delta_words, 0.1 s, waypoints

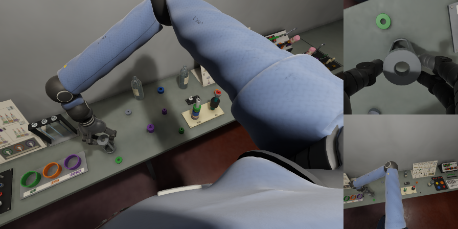R -341 754 343, 1 100 -1, -100 0 -8, 50, tips 0 -37 177, 15 37 178, -15 36 178. Base. Head -21 57. Camera 888, 0 84 54, 100 0 0

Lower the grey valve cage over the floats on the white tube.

R up 36 tipaway 1 close 14t500506499i500495499m500497500 B500501500 E501500
